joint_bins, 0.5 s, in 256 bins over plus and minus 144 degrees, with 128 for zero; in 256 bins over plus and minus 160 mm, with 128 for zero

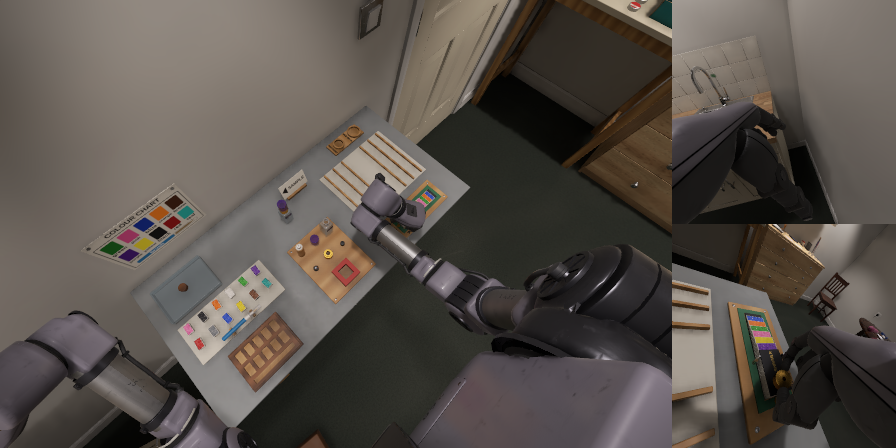R joints -3 10 83 -18 -105 132, 294 -435 31, 1 -1 -100, -70 -72 0, 12, tips 13 27 108, 22 62 109, 5 45 63, -12 43 56, -28 40 51. L joints 20 -1 105 -47 -100 85, 509 394 335, 40 14 -91, 12 -99 -10, 96, tips 15 12 123, 26 -105 124, 5 -106 125, -16 -106 122, -40 -102 103. Torso joints 730. Base. Camera 200 -39 887, 26 -26 -93, -71 -71 0

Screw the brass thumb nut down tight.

124 127 132 123 135 116 58 129 122 128 129 134 128 128 127 132 128 127 132 128 128 130 128 128 128 128 128 128 255 128 128 128 128 128 128 128 128 128 128 128 128 128 128 128 128 128 128 128
